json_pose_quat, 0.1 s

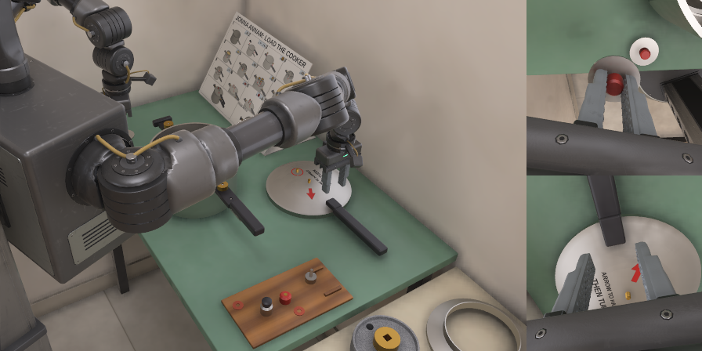R 669 -269 89, 1 0 -100, -95 31 -1, 42. L 419 230 157, 0 -1 -100, -57 -82 1, 16. Base. Camera -327 -790 988, 63 47 -62, 62 -78 3
{"right": {"position": [0.669, -0.269, 0.089], "rotation": [0.002, -0.589, 0.808, -0.002], "gripper": 0.042}, "left": {"position": [0.419, 0.230, 0.157], "rotation": [0.003, 0.955, -0.297, 0.000], "gripper": 0.016}, "base": [0.000, 0.000, 0.000]}

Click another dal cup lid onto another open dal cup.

{"left": {"position": [0.438, 0.192, 0.198], "rotation": [0.000, 0.956, -0.293, -0.003], "gripper": 0.000}}
